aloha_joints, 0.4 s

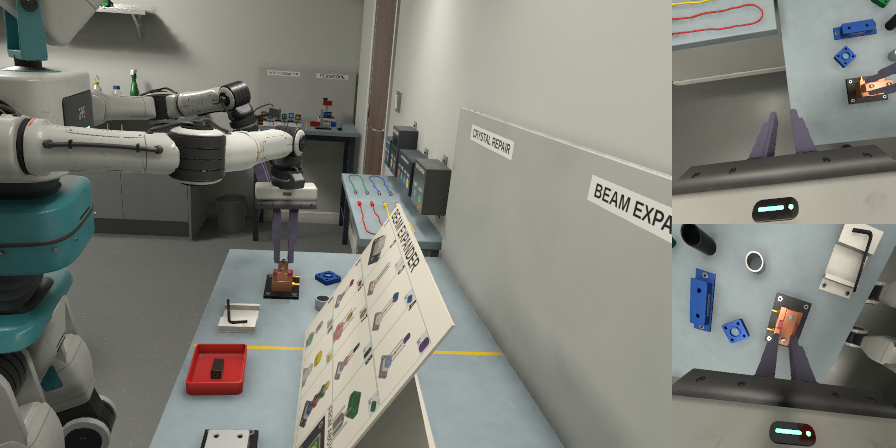R joints 88 0 -92 59 -91 87 150, 533 23 67, 0 0 -100, -100 2 0, 19. L joints 81 56 -72 109 -105 87 43, 521 251 151, 34 -5 -94, -15 -99 0, 24. Torso joints 391. Base. Camera 390 -1026 497, 23 92 -31, 97 -22 6
[1.418, 0.970, -1.255, 1.906, -1.832, 1.522, 0.747, 0.19, 1.527, 0.004, -1.602, 1.021, -1.588, 1.521, 2.612, 0.15, 0.391, 0.000, 0.000, 0.000]

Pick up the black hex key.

[1.418, 0.970, -1.255, 1.906, -1.832, 1.522, 0.747, 0.19, 1.528, 0.003, -1.603, 1.020, -1.587, 1.521, 2.393, 0.19, 0.391, 0.000, 0.000, 0.000]
